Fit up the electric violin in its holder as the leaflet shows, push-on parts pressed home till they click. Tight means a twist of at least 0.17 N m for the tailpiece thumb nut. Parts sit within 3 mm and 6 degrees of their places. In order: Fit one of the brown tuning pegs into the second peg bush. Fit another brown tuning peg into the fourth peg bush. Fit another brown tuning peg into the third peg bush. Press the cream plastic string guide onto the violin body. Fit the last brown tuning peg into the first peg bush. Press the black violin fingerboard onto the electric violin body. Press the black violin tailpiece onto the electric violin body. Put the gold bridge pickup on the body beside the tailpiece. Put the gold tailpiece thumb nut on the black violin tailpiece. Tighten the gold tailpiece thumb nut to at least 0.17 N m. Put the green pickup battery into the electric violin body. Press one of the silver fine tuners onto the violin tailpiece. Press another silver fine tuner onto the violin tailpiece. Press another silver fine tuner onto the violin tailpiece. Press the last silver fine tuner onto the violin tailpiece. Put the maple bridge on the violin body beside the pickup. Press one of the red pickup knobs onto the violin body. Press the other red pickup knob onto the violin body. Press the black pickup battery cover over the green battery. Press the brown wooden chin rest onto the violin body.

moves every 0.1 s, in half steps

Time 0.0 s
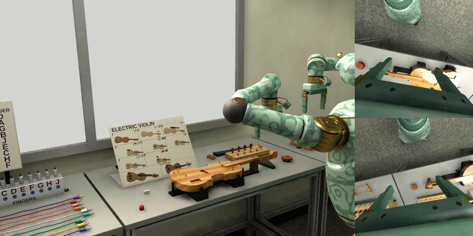C513 R655585644499600500412500453110e725540659 L591602604500600500412500452110e546561548

hold
hold
Re500498500 Le500498500
R500502500e500494500 Le500496498
Re502490500 Le500492498
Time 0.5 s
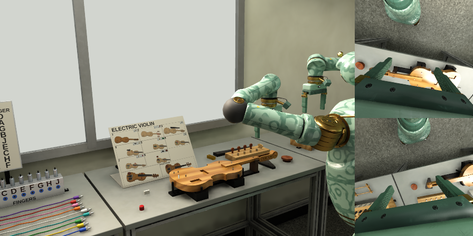C513 R655585644500600500412500453110e725539659 L591602604500600500412500452110e546561548

Re502488500 L502502498e501490496
R502500498e502486500 Le501488496
Re502484500 Le501488494
Re502482500 Le501486494
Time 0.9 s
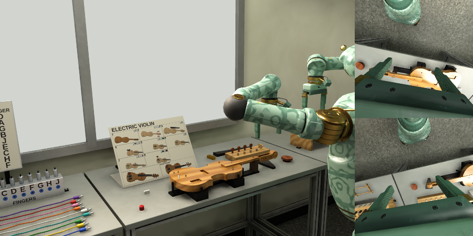C513 R655585644500600500412500453110e725536659 L591602604500600500412500452110e547558547

Re502482500 Le503484494
Re502480500 Le503484494
R500500498e502478500 Le503482494
Re500478498 L500498498e503480492
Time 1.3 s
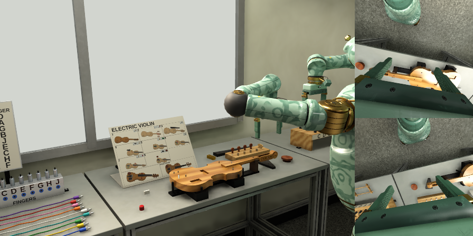C513 R655585644500600500412500453110e726532659 L591602604500600500412500452110e547555546

Re500482498 L500498498e505484493
Re502482500 Le503486494
R502498498e502478498 Le505482495
R502498498e500482498 L502498498e503484494
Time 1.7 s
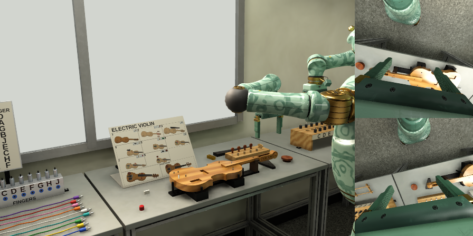C513 R655585644500600500412500453110e726527659 L591602604500600500412500452110e548551545

Re500488500 Le503488496
R500498500 L500498500
hold
hold
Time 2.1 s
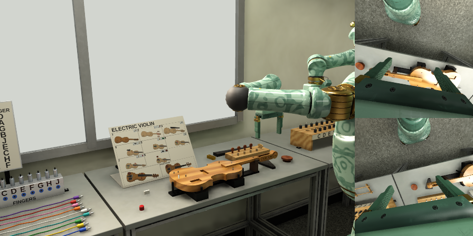C513 R655586644500600500412500453110e726526659 L591602604500600500412500452110e548549545

hold
hold
hold
B500499502
B501497508
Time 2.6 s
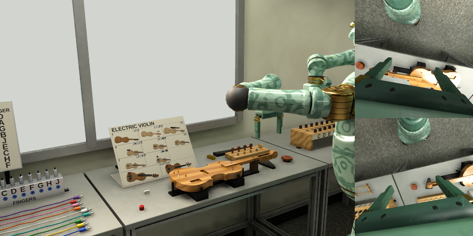C513 R655585644499600500412500453110e726526659 L591602603500600500412500452110e548549545

B502493517
B502488528
B503483539
B505479548
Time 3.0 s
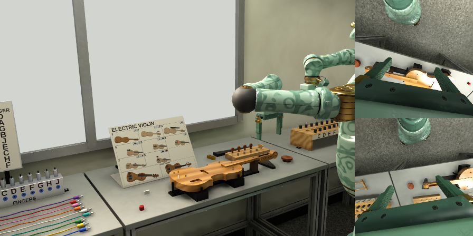C513 R650585644499600500417500445110e720526665 L590602598500600500417500444110e553549537

B506476557
B506473564
B507470570
B508467576
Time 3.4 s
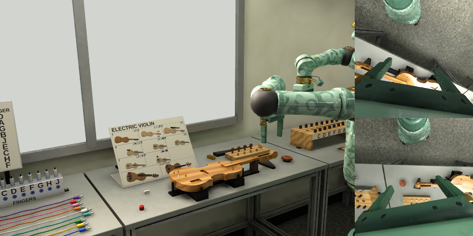C513 R640585644499600500429500430110e706526677 L591602587500600500430500429110e565549521

B509466579
B509466580
B509466581
B509466580
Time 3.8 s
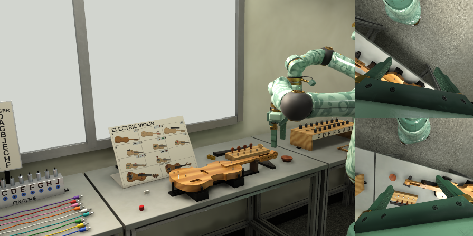C513 R628585642499600500448500415110e685526690 L594602575500600500449500414110e585549504

B508467577
B508468574
B507471568
B506474561
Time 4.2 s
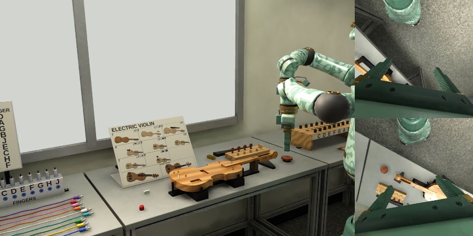C513 R619585637499600500467500406110e663526696 L600602564500600500468500405110e606549493

B505477553
B504481544
B503485535
B503489525
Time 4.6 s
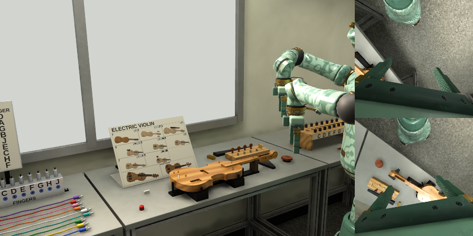C513 R614585634499600500478500402110e649526697 L603602559500600500479500402110e621549489

B502494513
hold
hold
hold
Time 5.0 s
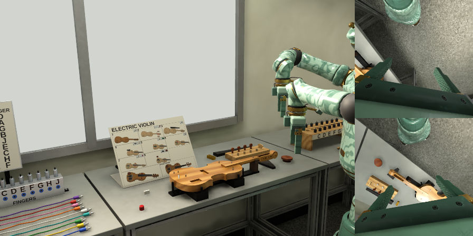C513 R613585633499600500480500402110e646526698 L604602558500600500482500402110e623549488

hold
hold
R493518519504520503460
R487536539509542505460
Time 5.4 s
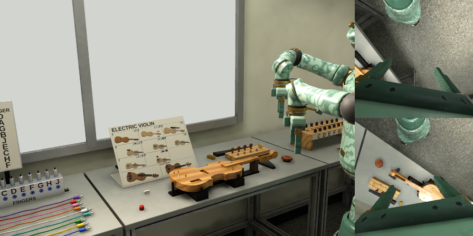C513 R612588636498600502470501404086e647526698 L604602558500600500482500402110e623549488

R483544548511554510460
R481544550512560512463
R481544550512564514500
R484542546512564516500
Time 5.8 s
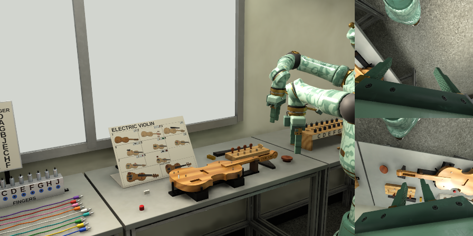C513 R608598646493599512431504427034e647530701 L604602558500600500482500402110e623549488

R484540544509564519500
R484536542509564521500
R486534541509564521500
R487532539507562523500
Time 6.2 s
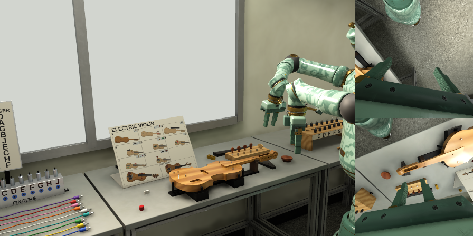C513 R604606655487596523406495467034e647535703 L604602558500600500482500402110e623549488

R487534539507562525500
R487534539506562527500
R487532539504560529500
R487530537504560531500
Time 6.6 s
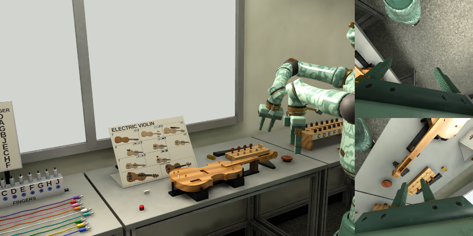C513 R601613664481592534404476511034e647540704 L604602558500600500482500402110e623549488

R487530535502560533500
R485530534502558533500
R487530537501556535500
R487530537501556536500
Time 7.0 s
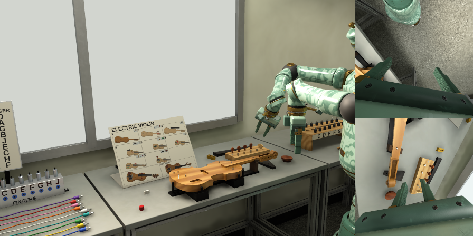C513 R598620672476587544426454549034e646546705 L604602558500600500482500402110e623549488

R487530535499556538500e496520497
R487530535498554540500e496508497
R489528535498552542500e496512497
R487528537496552542500e496514497
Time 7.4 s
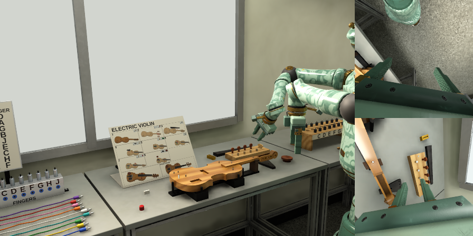C513 R595626679471579553467439572034e645550705 L604602558500600500481500402110e623549488

R487528539496550544500e497516495
R487528539496548546500e495516493
R486528541493548548500e495516493
R484526542493548548500e491508489
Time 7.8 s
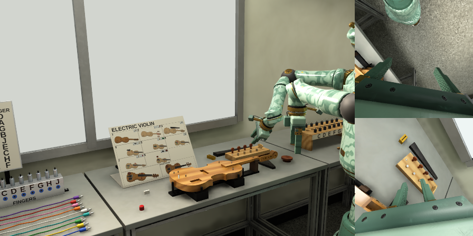C513 R592633688466571562516440578034e644553704 L604602558500600500482500402110e623549488

R482522544493544550500e488498484
R481520548491544551500e486494482
R481518552491542553500e488494484
R480514554491540553500e488496482
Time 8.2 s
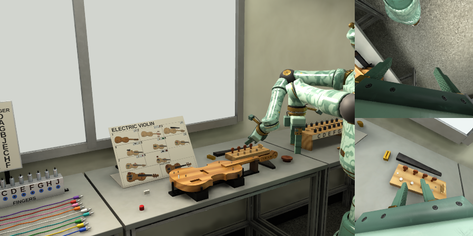C513 R587637699462561569560460569034e642553700 L604602558500600500482500402110e623549488

R480512560489538553500e490500484
R477512561489536553500e492504487
R478518559489534549500e490514484
R479522552490528541500e493524489
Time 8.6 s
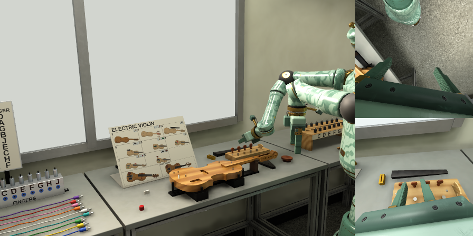C513 R582641712460552575585492551034e640554697 L604602558500600500482500402110e623549488

R486522530494516525500e497526494
R497522510497506510500e497522494
R500514500e498516498
R502508498500500500500e498510498
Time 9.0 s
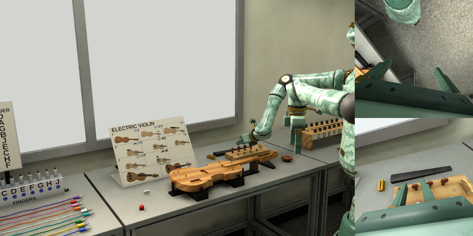C513 R581644714459551576588500547034e639559696 L604602558500600500481500402110e623549488

R502502500
hold
hold
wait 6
R500498500487500492500
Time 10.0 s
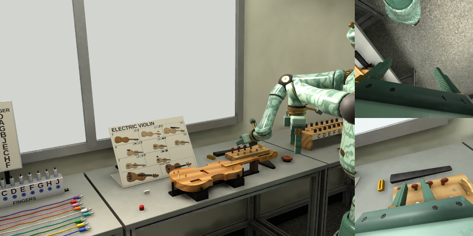C513 R581645714459551576588500547034e639559696 L604602558500600500482500402110e623549488

R498496500474500486500
R496492501472500486500
R498494500475498489500
R498496500483498492500
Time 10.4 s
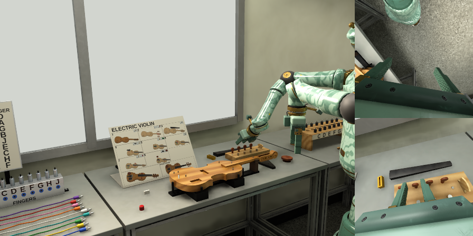C513 R580644714464566566588500548034e644555703 L604602558500600500481500402110e623549488

R500498500491500495500
hold
hold
hold
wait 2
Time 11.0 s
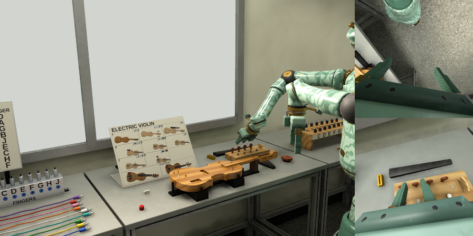C513 R580644714466571562588500548034e645555704 L604602558500600500482500402110e623549488

R499514504500500502500
R499530508499500504500
R499538510
R496536512502502502500
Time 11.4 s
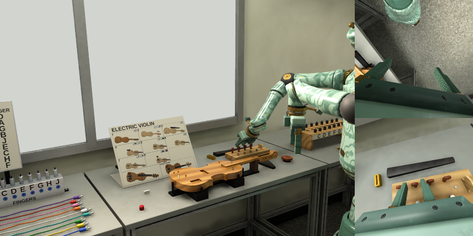C513 R580649716465571562588501548034e645559704 L604602558500600500481500402110e623549488

R495528507
R497520506500500502500
R500510502
hold
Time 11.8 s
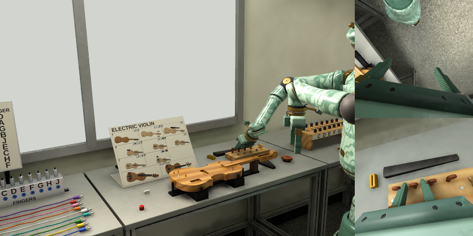C513 R579654717465570562588502547034e644564703 L604602558500600500481500402110e623549488

hold
R502500500500500500466
hold
hold
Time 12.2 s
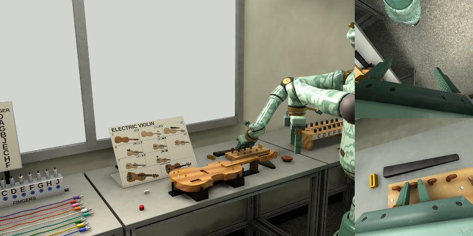C513 R579654717465570562588502547020e644564703 L604602558500600500482500402110e623549488

R500498500
hold
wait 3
R502486500
R502470500
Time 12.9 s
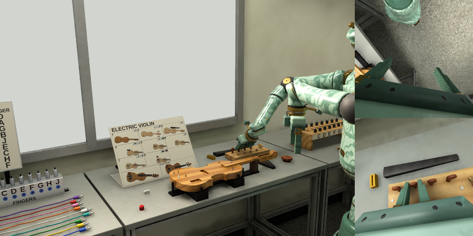C513 R579653717465570562588502547020e644563703 L604602558500600500482500402110e623549488

R500454500
R500444500e503454508
R500438498500498498500
R505434493503494492500
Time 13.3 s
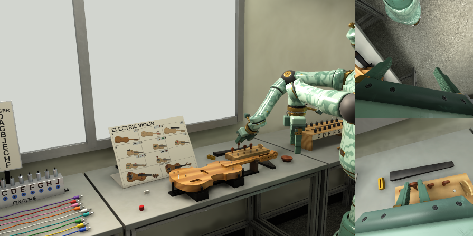C513 R579642717464570562588502548020e646554705 L604602558500600500482500402110e623549488

R513424476511480479500e513444510
R520416458519464468500e508432499
R523418449524456461500e507436495
R523424449524454457500e506442489
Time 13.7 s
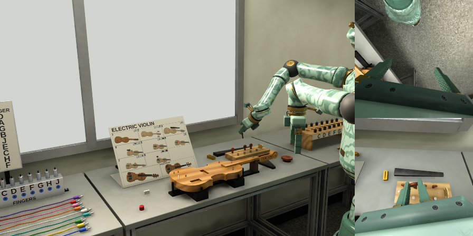C513 R583625709464570562572479566020e648540706 L604602558500600500482500402110e623549488

R521432450524454457500
R521438448524452457500e501444478
R526450447524452455500e501454478
R526456443524452455500
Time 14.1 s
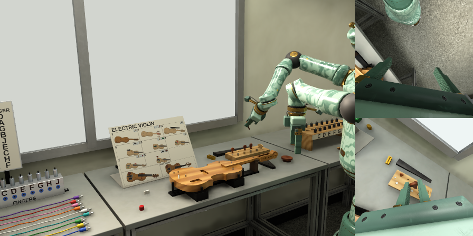C513 R588612698465570562535448578020e649529702 L604602558500600500482500402110e623549488

R527466439524452457500
R529476437522454457500e489468462
R531486438522454457500e487480464
R529494437522452457500e484482457
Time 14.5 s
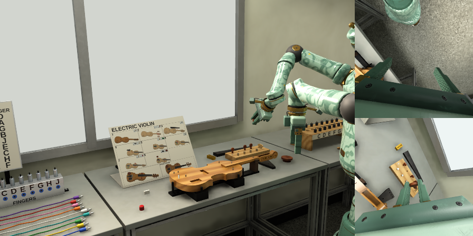C513 R594607685465570562488431572020e647521694 L604602558500600500482500402110e623549488

R529504437524452457500
R529510437524452457500
R529518439522452457500
R528528443522454459500
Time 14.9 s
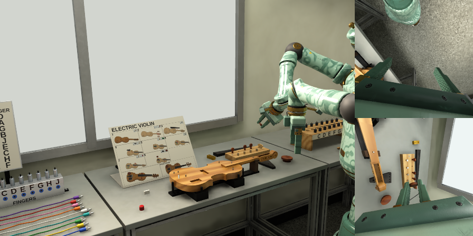C513 R600609672465570562444431546020e642518682 L604602558500600500482500402110e623549488

R526540447522454459500
R523548451522452457500
R522556457522452457500
R520560460520452458500
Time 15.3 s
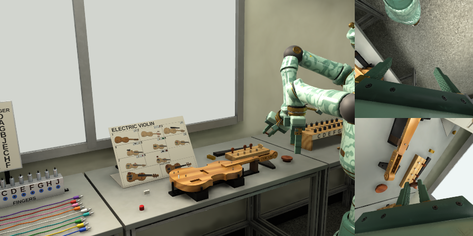C513 R605619661466570562414449510020e636522668 L604602558500600500482500402110e623549488

R520568460522452459500e472554452
R520572460522454459500e474566458
R522578459520454458500e476578466 Le500502498
R522580459520456460500e481584479
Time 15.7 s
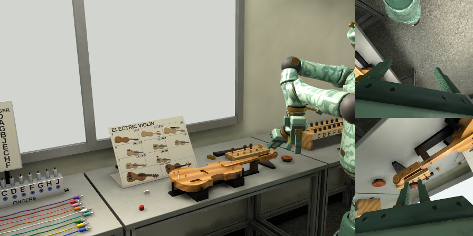C513 R609635653466571562406480472020e630536658 L604602558500600500482500402110e623549488

R515572468516464470500e486578482
R511562481511472477500e491568489
R505544497506484487500e496546501
R497526506
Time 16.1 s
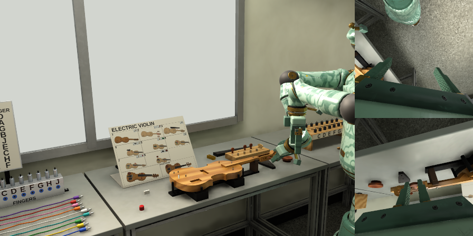C513 R611648648466571562412500452020e628551656 L604602558500600500482500402110e623549488

R497514508
R499506504
hold
hold
hold
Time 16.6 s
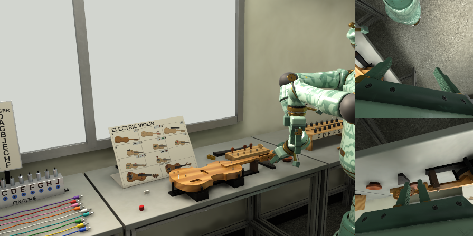C513 R610650649466571562412500452020e628552656 L604602558500600500482500402110e623549488

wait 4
R500500502
R499502504498502502500
R501502506498504502500
R501502504
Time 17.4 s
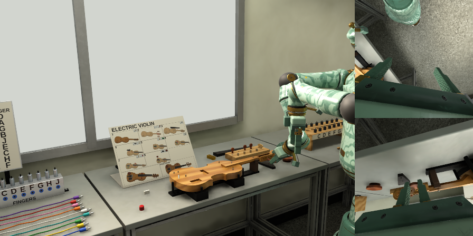C513 R610650650467571562412499453020e628552657 L604602558500600500481500402110e623549488

R499502504498502500500
R497500508
R497498510
R496498512
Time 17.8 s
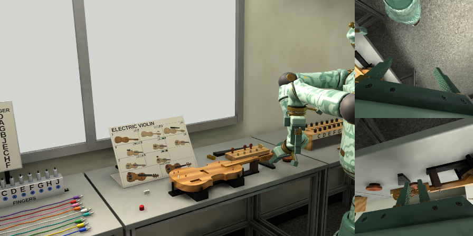C513 R610651652467572561411499454020e628552659 L604602558500600500482500402110e623549488

R494500511
R495500509
R495500509
R494498513
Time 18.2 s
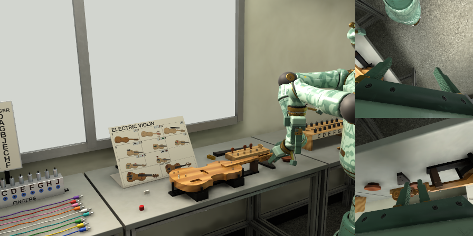C513 R609651653467572561411499454020e628552660 L604602558500600500482500402110e623549488

R492500517502500502500
R489500521
R487500524
R484500528
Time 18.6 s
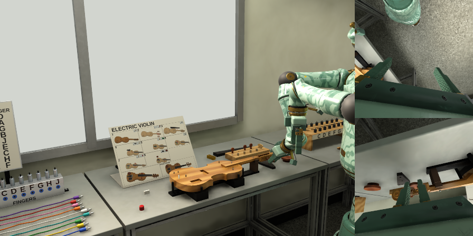C513 R609651653467573560412499453020e628552661 L604602558500600500482500402110e623549488

R499502504500500500500
R499502504502502502500
hold
hold
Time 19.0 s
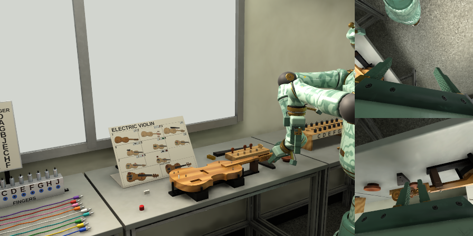C513 R609651653467573560411499454020e628552661 L604602559500600500481500402110e623549488

R499498506502500500500
hold
R497498504
R498496502504502503500
